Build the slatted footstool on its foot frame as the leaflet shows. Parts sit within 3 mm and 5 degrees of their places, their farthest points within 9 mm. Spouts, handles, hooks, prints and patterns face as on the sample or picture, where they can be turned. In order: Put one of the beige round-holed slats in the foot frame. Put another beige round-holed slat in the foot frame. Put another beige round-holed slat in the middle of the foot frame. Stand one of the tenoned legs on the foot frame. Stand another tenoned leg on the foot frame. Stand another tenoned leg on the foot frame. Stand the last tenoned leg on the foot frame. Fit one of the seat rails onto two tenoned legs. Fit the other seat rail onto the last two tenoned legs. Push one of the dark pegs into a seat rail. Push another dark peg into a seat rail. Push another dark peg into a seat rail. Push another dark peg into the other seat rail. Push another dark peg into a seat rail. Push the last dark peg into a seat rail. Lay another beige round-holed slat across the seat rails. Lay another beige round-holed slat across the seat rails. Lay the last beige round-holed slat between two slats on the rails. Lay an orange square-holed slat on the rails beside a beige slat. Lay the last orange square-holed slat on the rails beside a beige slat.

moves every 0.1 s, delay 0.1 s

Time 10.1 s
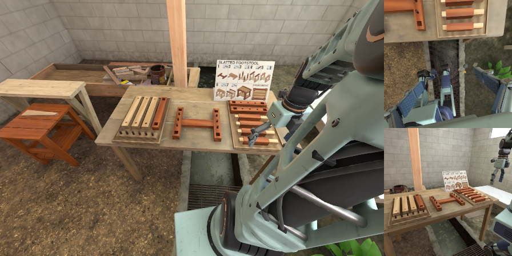C549 R573615333501600501599499514138e532502268

hold
B503502498
B511506494
B523512488
B534518482
B543524477
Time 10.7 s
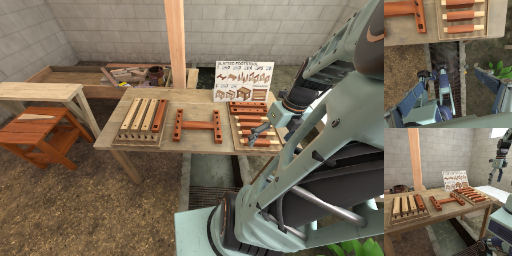C549 R573615333500600501599499514138e533502267

B549527474
B554529472
B557530471
B555529471
B553528472
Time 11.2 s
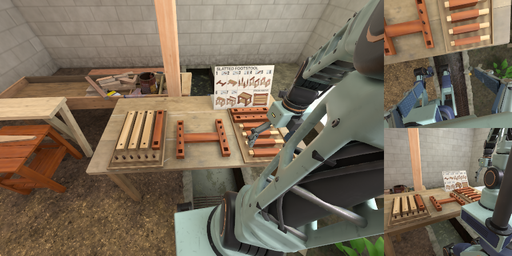C549 R573615333501600501599499514138e535502265

B547525475
B539521479
B530516484
B518510490
B508505495
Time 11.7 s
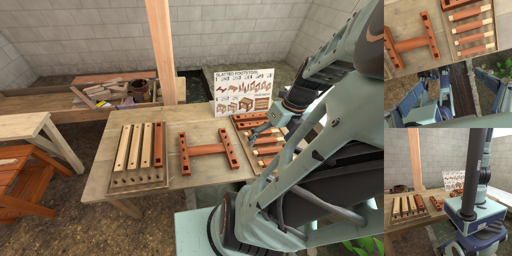C549 R573615333501600500599499514138e533502267

hold
hold
hold
hold
R493498503
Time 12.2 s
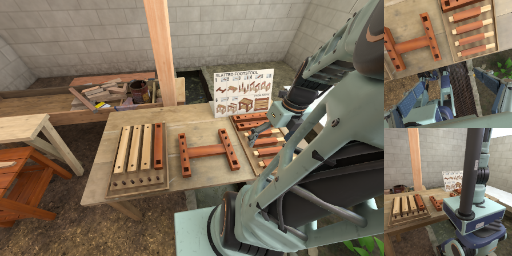C549 R573615333501600501599499514138e532502268

R484497506
R470501510
R459507514500500500460
R453510516500500500460
R451511516500500500460
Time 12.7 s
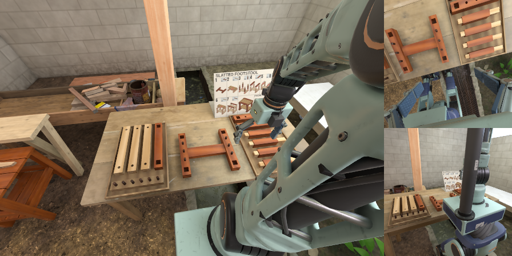C549 R559617338501600501599499514136e531502267

R450511515500500501460
R450511515500500501460
R451511515500500501460
R450512514500500501461
R450513514
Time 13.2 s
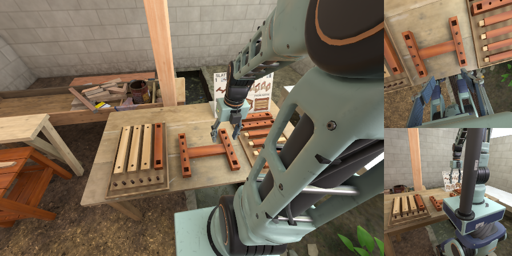C549 R531623347501600500599499514070e529502274

R452512514
R450513513
R451513512
R451513512501499500500
R451513512
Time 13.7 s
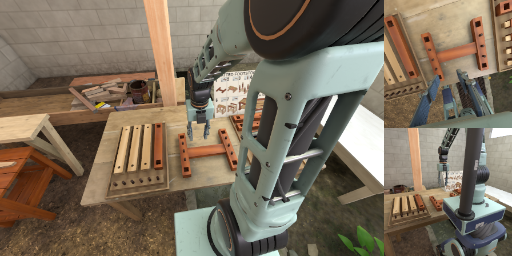C549 R504630354501600500599499514053e523505287

R449514512
R449514511
R451514511
R451513510
R450514509
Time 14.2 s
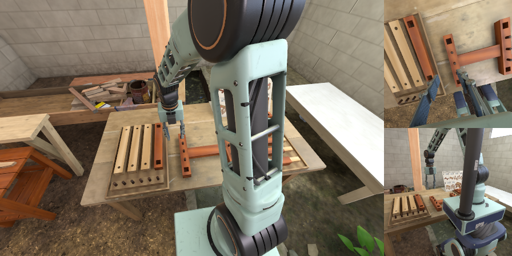C549 R476638360501600500599499515053e512511301

R450514509
R449515509
R451515508
R450515507501500501500
R449515507
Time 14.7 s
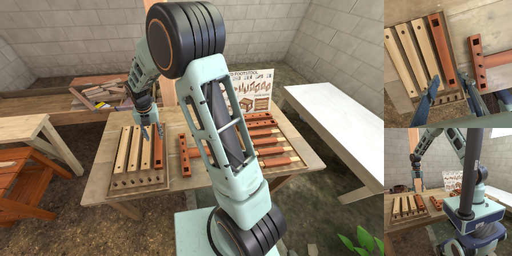C549 R448646365501600500599499515053e496522312

R450516507
R450516506
R450516505
R450516504
R450518503
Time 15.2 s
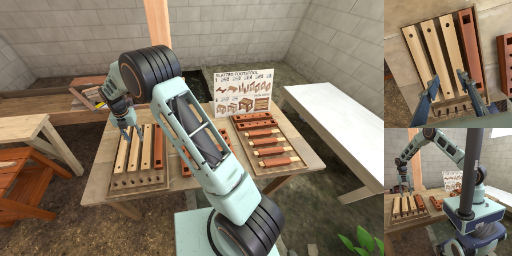C549 R421654368501600500599499514053e479538318

R454517502
R462515501501499501500
R472513500
R485511500
R495509501
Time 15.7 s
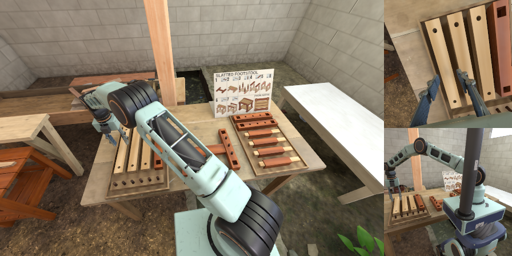C549 R400663369501600500599499515053e465558319

R500505501
hold
R500500500
hold
hold
R500507502500501501500
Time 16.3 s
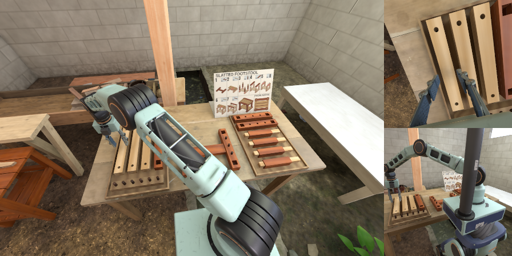C549 R400665369500600501599500515053e464560319

R500514504
R500518503
R499517502
R500512500
R500505500
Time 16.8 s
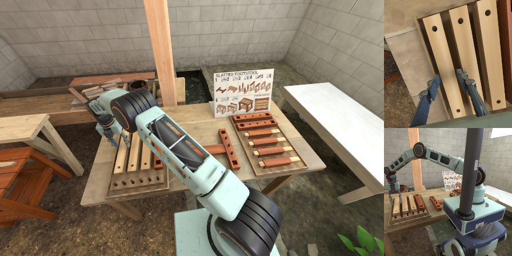C549 R400672370499600500599501514053e463565321

hold
R500501500
R500500500500500500460
R500500500500500500460
R500500500500500500460
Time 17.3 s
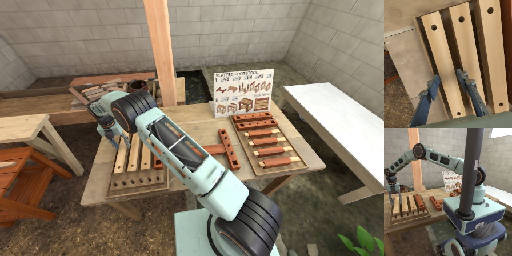C549 R400673370499600501599501514053e463566321

R500500500500500500460
R500500500500500500490
R500500500500500500490
R500500500500500500490
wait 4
R503490500500501500500
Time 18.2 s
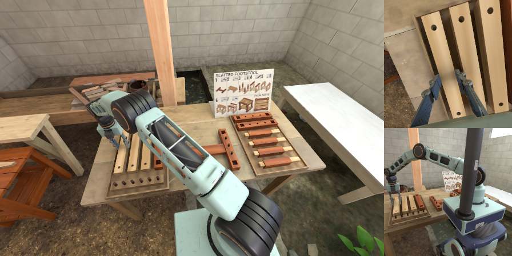C549 R400673370499600501599501514043e463566321

R508479501500502500500
R523474502500507501500
R538477503500512500500
R545482503499516500500
R546486504499518499500
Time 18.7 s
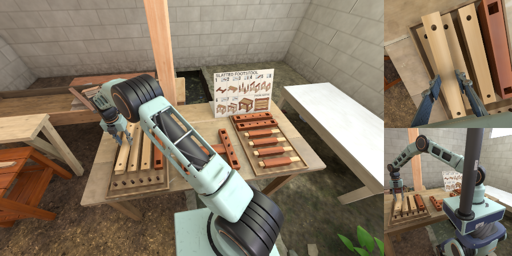C549 R409664371498600501600502504043e469552320

R545490503500519499500
R546492503500519499500
R547494503500519500500
R546495504499519500500
R546495504499519499500
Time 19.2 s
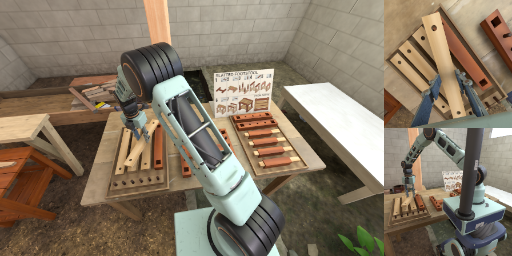C549 R434659372498600502595502469043e481536318

R546496504500518499500
R546497503500518499500
R545497503500518500500
R546497503499519500500
R547498503499519499500
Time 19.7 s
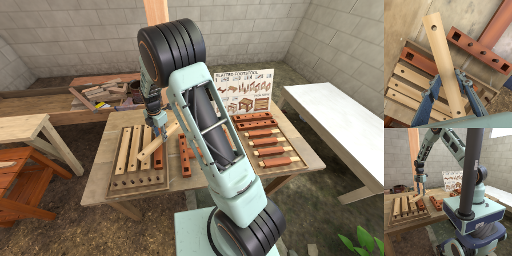C549 R459657374499600502579502438043e491528316

R546499504500519499500
R544499504500518499500
R546499503500518499500
R546499504500519500500
R547500504500519500500
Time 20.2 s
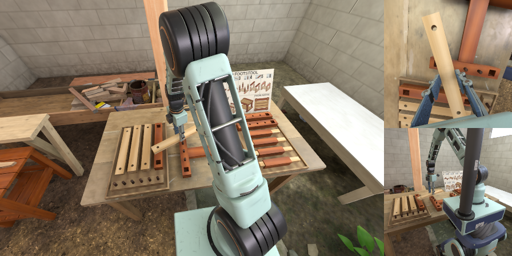C549 R485656376500600501552501415043e500523316

R546501504500518499500
R546502504500518499500
R546503504500517500500
R539504503500511500500
R531505502500505499500
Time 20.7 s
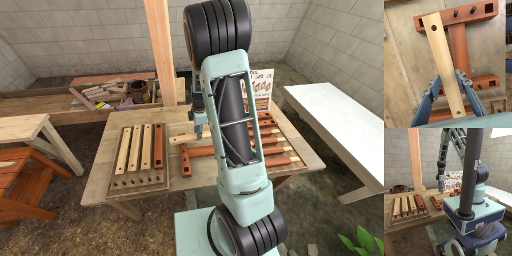C549 R510657378500600501520501402043e509522318

R516507501500502499500
R505509500
R500506500
R500502500
hold
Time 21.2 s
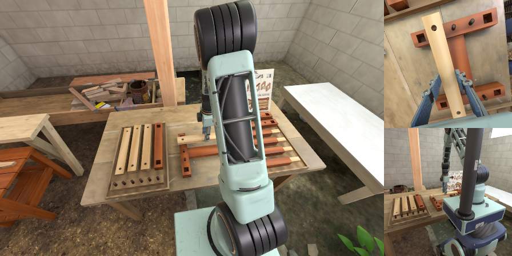C549 R519661379501600501514501401043e512524321

hold
hold
R499506500500500501500
R499513500
R500516500
R500514500
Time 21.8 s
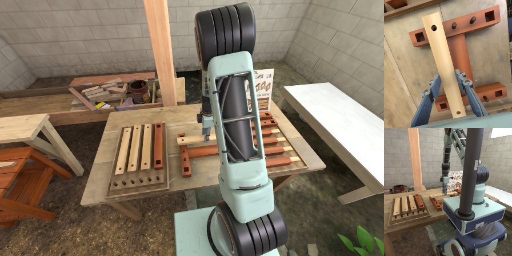C549 R519664379500600501515501401043e512525323

R500509500
hold
hold
hold
R500501500500500499510
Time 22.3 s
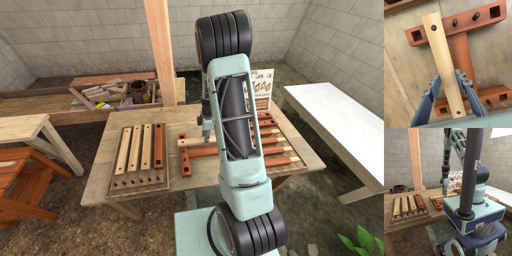C549 R519668379499600501514501401043e513527326

R500501500500500499507
hold
hold
R500498500
R500491500
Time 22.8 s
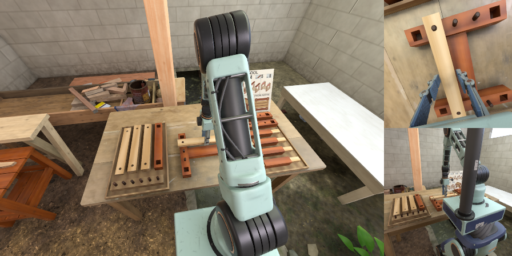C549 R519668379500600501514501401050e512528326

R498485500
R487488498
R473495496500500501466
R459499493e484499493
R452500492500500500500e478500492
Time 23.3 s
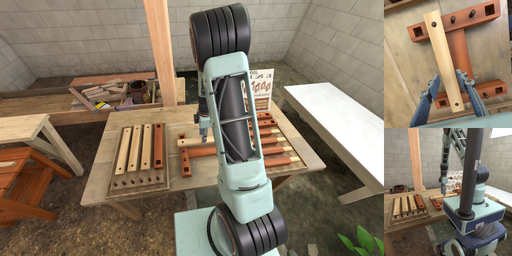C549 R513663378499600501515501401047e509525322

R458500494e479501493
R469500495
R485500498
R496501500
R500507500
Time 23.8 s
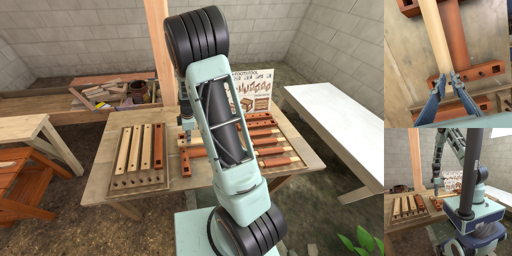C549 R494663375500600501515501401016e500525319

R500512500
R500513499
R501512498
R501514497
R501514497
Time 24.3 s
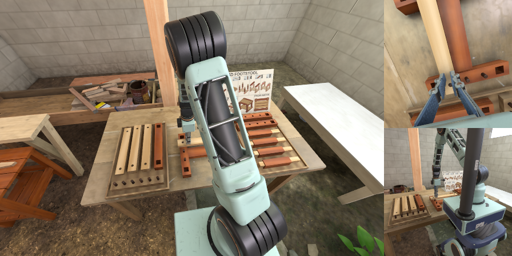C549 R494667375499600502515502401016e500528322

hold
hold
R501508499
R500502501
R497492501500499500500
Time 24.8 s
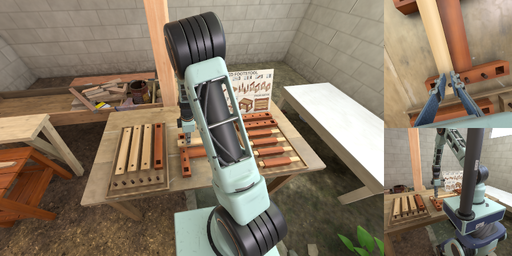C549 R494667375499600501515501401016e500528321

R493482500500497500500
R484478499500491500500
R476482499500485500537
R471488499500482500500
R471492499500482500500
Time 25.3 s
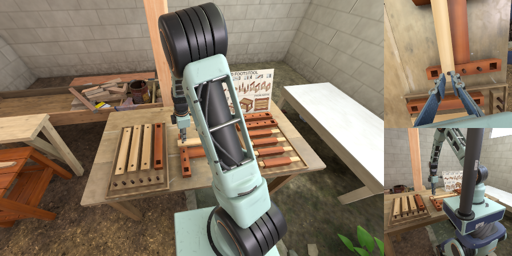C549 R486659375499600501530501405021e499524316

R471495499500482500500
R471497499500482500500
R471498499500482500500
R471499499500482500500
R471501498500482500500
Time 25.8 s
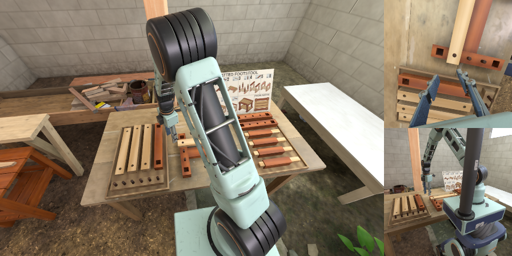C549 R470657374500600501561501421053e495525315

R470501498500482500500
R470501499500482500500
R471502499500483501500
R471502499500482501500
R471502499500482500500
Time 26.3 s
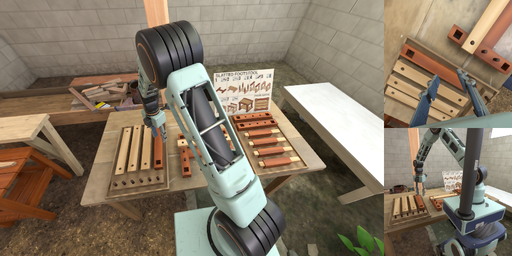C549 R454657373499600501584501446053e489529316

R470503499500482500500
R470504499500482500500
R471504499500482500500
R471504499500482501500
R471504499500482501500
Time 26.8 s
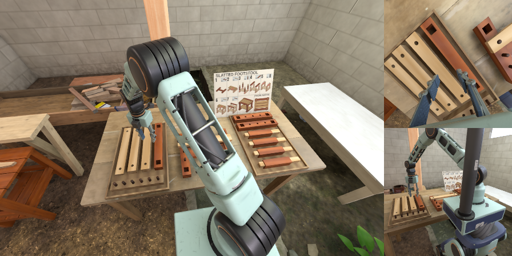C549 R437659373500600500597500477053e483536319

R470505499501482500500
R470506499501482500500
R471507499500484501500
R474507500500488501500
R476509499500492500500
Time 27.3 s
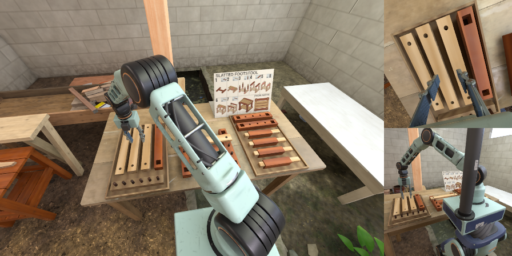C549 R422662373499600500600501509053e477544321

R485510499500496500500
R495510500
hold
R501502500
R500500500
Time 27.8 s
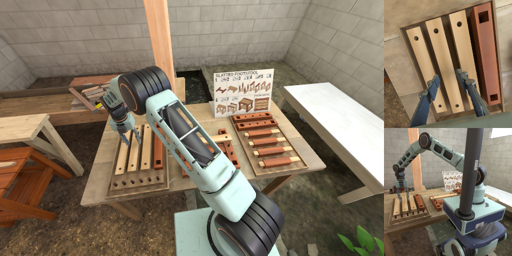C549 R416666373499600500599501515053e473550322

hold
hold
R500506500
R501512500501501500500
R501516500
R500514500
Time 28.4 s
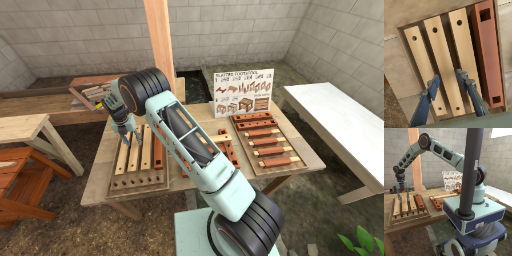C549 R417669372499600501599501514053e472551322

R500510501
R500505500
hold
hold
R500500500500500500460
R500500500500500500460
